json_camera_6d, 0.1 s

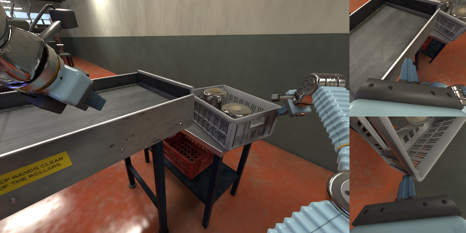R 481 -18 648, 14 35 93, -5 -93 36, 0. L -172 -31 322, 9 24 97, 90 39 -18, 0. Head -40 29. Camera 1172, 0 -88 -48
{"right": {"position": [0.481, -0.018, 0.648], "rotation": [-0.989, 0.100, 0.111, -0.054, -0.932, 0.359], "gripper": 0.000}, "left": {"position": [-0.172, -0.031, 0.322], "rotation": [0.418, -0.891, 0.179, 0.904, 0.389, -0.178], "gripper": 0.000}, "head": [-0.701, 0.498]}

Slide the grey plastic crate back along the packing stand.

{"right": {"position": [0.475, -0.036, 0.680], "rotation": [-0.974, 0.195, 0.113, -0.150, -0.936, 0.319], "gripper": 0.000}, "left": {"position": [-0.172, -0.031, 0.322], "rotation": [0.418, -0.891, 0.179, 0.904, 0.388, -0.179], "gripper": 0.000}, "head": [-0.700, 0.498]}
